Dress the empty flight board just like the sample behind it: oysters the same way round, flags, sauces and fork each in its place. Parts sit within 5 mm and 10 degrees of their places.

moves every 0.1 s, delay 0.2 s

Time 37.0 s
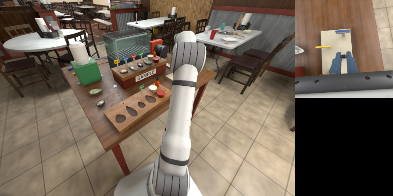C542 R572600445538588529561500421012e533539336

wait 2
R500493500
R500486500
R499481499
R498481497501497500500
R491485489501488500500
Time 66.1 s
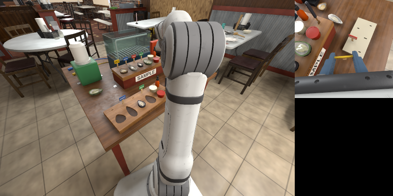C542 R529577425521579558594500466039e520520297

R456499462499482500500
R456499462499482501500
R456500462498482501500
R455500461499482501500
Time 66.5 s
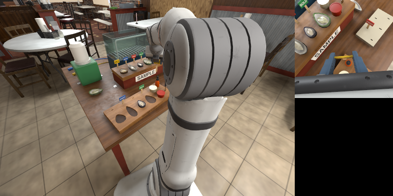C542 R513577411508579560599499488039e520518284

R455499461499482500500
R456499460499482500500
R456499461498482500500
R456499461498482501500
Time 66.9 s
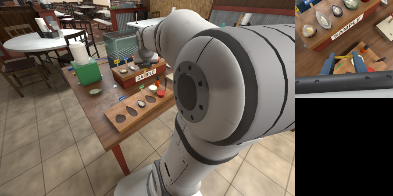C542 R493577393490580559599499517039e523518267

R456499461499482500500
R456501460499482500500
R456503461498483500500
R459509463498484500500
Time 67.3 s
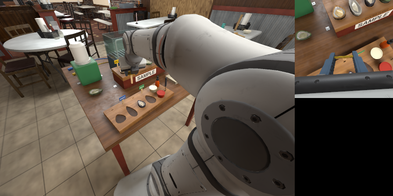C542 R477577378478581555592499538039e527519261

R462515466499484500500
R468523471499486500500
R474531476499489500500
R481537483499493501500
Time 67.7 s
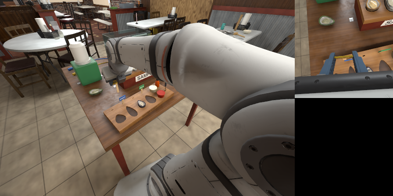C542 R460580362466582547581499559039e532519259

R488538489499495501500
R494532495
R498524498500499500500
R499513499
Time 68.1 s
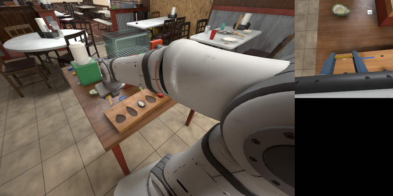C542 R452595355461582542573500568039e532519262

hold
R500500500
hold
hold
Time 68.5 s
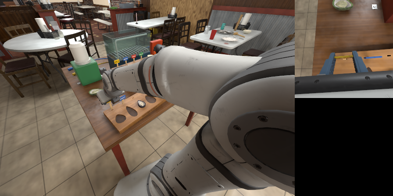C542 R451601354460582542573500569039e531519264

hold
R501502500502500500500
R501505500503499501500
R501506500
R501506500
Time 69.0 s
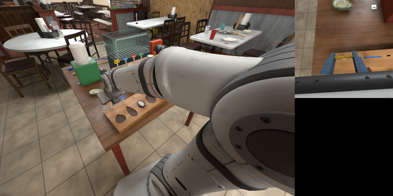C542 R451602354460581543572499569039e531519264

R500508500
R500510500
R500514500
R500513500500500500506
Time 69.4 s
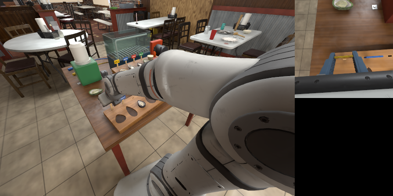C542 R451604354459580544572499569040e530519264

R500511499
R500508500499500499500
hold
hold
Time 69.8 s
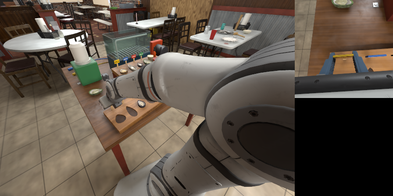C542 R451607354458579545572499569040e530518265

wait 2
R500500500
R500497500
R499494500
R500493500
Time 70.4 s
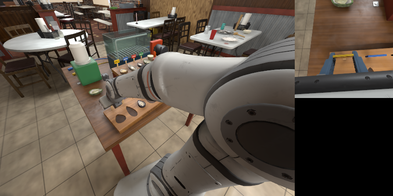C542 R451607354459580544572499569040e530518265

hold
hold
hold
R499501500
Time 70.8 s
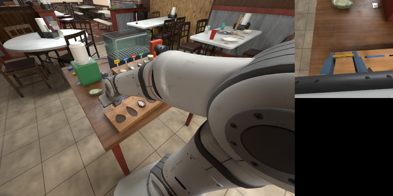C542 R451605354459580544572499569040e530519264

R499503501
R499506501
R500507500
R500508499
R501509500
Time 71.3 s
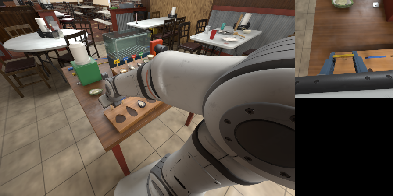C542 R451607354459580544572499569040e529518265

R500510500
R500510500
R500507500
hold
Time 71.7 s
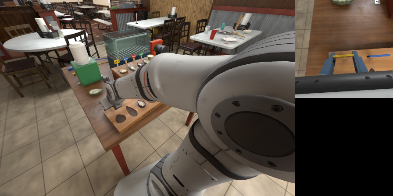C542 R451611354459580544572499569040e528518267

hold
hold
R500499500500500500511
hold
hold
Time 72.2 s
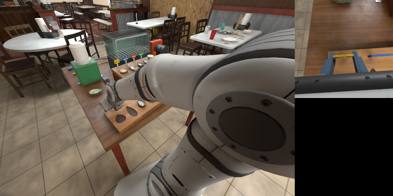C542 R451612354459580544572499569040e527518268

hold
R500495500
R500486500
R499475499
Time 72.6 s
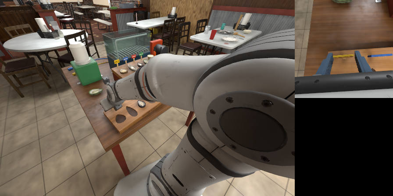C542 R451611354459580544572499569051e528518267

R498464499
R495458495499500499512
R490457489
R482462481498499498532
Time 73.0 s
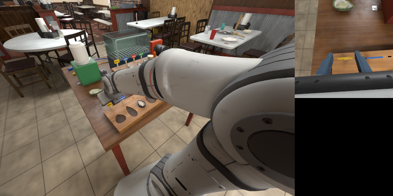C542 R451600354459580544572499569051e531519264

R474469473497499497500
R470478468496499497535
R469485467496499497500
R474493472497498497525
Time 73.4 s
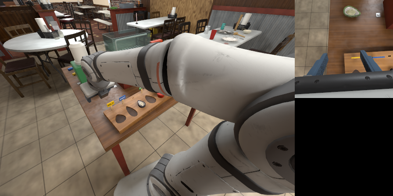C542 R442585345462583541572498570081e536519262

R481502480498498498500
R489505489498499499500
hold
R499501499
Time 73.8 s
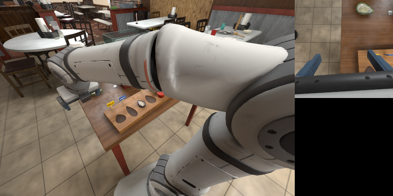C542 R433583334464586537570498571110e534519267

hold
hold
B497500495
B489500482
B479501461
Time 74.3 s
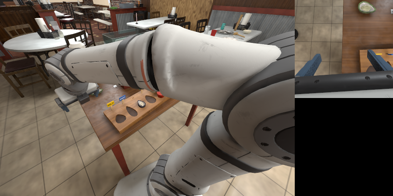C542 R432584334464586536570499571110e534519268

R501500500 B470501441
R501500501 B463502425
R501500500 B462502418
R501500500500501500500 B466502420
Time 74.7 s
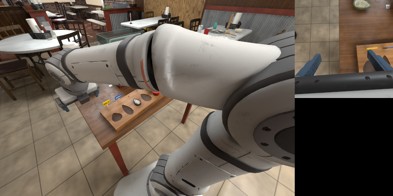C542 R432584334464586536570499571110e534519266

R500500501 B474502431
R499500501500500500500 B485503453
R499500499 B496504469
R499501501 B501505469
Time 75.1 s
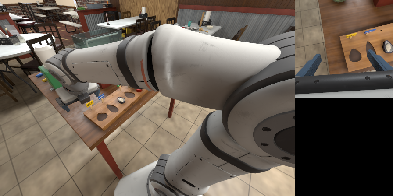C542 R432584334465586536571499571110e534519268

B501506454
B500506436
R501500501 B500506424
B500506418
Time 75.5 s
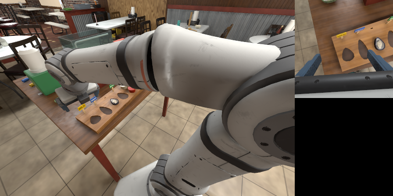C542 R432584334465586536570499571110e534519268

B500506422
B499506433
B498506454
B501506474
